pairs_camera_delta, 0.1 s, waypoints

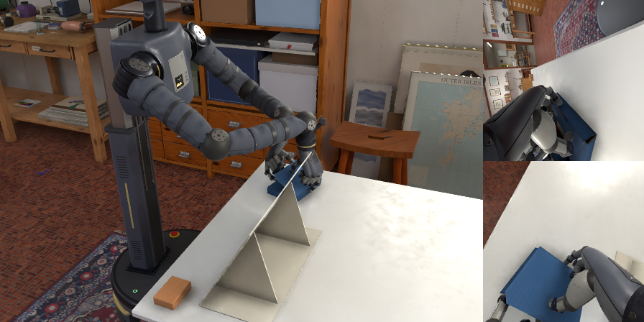R 205 63 1706, -38 59 71, 66 71 -24, 51, tips 15 2 124, 15 92 125, 6 43 74, -10 40 66, -21 39 59. L 155 53 1780, 47 87 -13, 84 -40 35, 38, tips 13 -10 114, 15 -84 116, 6 -43 74, -10 -40 66, -21 -40 60. Base. Camera 1666, -4 -88 -47

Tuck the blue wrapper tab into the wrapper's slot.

R: rotation rx=-1.1 ry=+0.7 rz=-1.2 grip=-1 thumb thumb_x=+0 thumb_y=+0 thumb_z=+0 index index_x=+0 index_y=-2 index_z=+1 middle middle_x=+0 middle_y=+0 middle_z=+1 ring ring_x=+0 ring_y=+0 ring_z=-1 little little_x=+0 little_y=+0 little_z=+0 | L: position x=+0 y=+3 z=-1 rotation rx=+0.8 ry=-1.8 rz=-2.3 grip=-4 thumb thumb_x=+8 thumb_y=-4 thumb_z=+1 index index_x=+0 index_y=+0 index_z=+0 middle middle_x=+0 middle_y=-1 middle_z=+0 ring ring_x=+1 ring_y=+0 ring_z=+0 little little_x=+0 little_y=+0 little_z=+1 | base forward=+0 left=+0 turn_left=+0.1
